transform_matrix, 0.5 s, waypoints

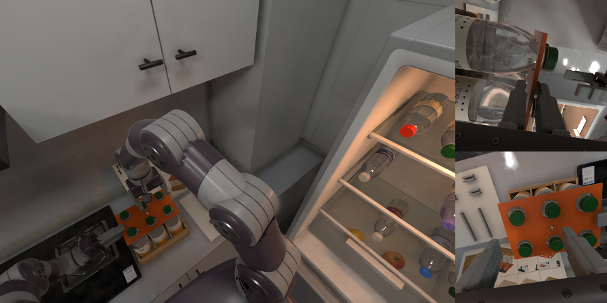R 472 -58 1127, 1 -1 -100, -3 100 -1, 82. L 496 85 1007, 4 -100 1, 0 1 100, 17. Base. Head -36 46. Camera 9 -46 1760, 56 -41 -72, -59 -81 0
right matrix: -1.000 -0.025 0.005 0.472 -0.025 1.000 -0.007 -0.058 -0.005 -0.007 -1.000 1.127; gripper: 0.082
left matrix: 0.999 -0.004 0.040 0.496 0.040 0.011 -0.999 0.085 0.004 1.000 0.011 1.007; gripper: 0.017
base: 0.000 0.000 0.000
head: -0.629 0.803

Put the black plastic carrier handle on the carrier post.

right matrix: -1.000 -0.026 0.008 0.474 -0.026 1.000 -0.007 -0.179 -0.008 -0.007 -1.000 1.097; gripper: 0.062
left matrix: 0.994 0.010 0.110 0.485 0.110 -0.030 -0.993 0.145 -0.007 0.999 -0.031 1.013
head: -0.627 0.803
